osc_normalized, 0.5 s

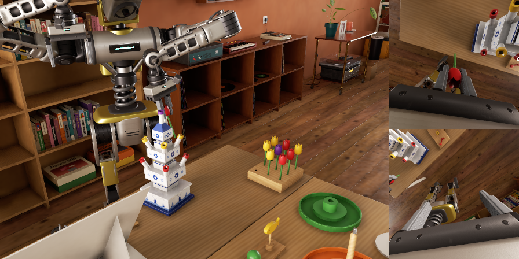R 240 -200 1237, 0 0 -100, 0 -100 0, 110. L 311 96 1027, 3 17 -99, 46 -88 -14, 25. Base. Camera 1525 -210 1505, -87 29 -40, 33 94 -3

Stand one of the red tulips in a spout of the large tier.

[0.000, 0.000, 0.000, 0.000, 0.000, 0.000, -1.00, 0.330, -0.623, 0.171, 0.109, -0.117, 0.443, 1.00, 0.000, 0.000, 0.000]
